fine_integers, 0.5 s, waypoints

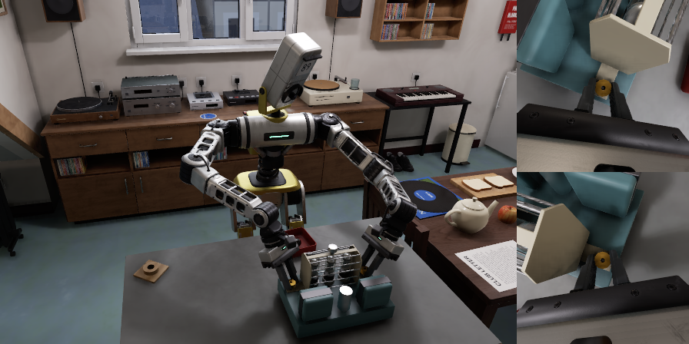R 635 -98 76, 42 28 -87, 56 -83 0, 23. L 626 137 74, 12 -49 -87, -97 -24 0, 23. Base. Camera 1403 -371 856, -86 20 -47, 21 98 1
63527,-9771,7587,-27676,-8525,-7444,2319,62582,13675,7443,21753,-17008,5843,2322,0,0,0

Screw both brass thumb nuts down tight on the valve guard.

63529,-9968,7513,-24183,-14251,-6474,3819,62461,13775,7350,25890,-11847,6912,3822,-4,1,2
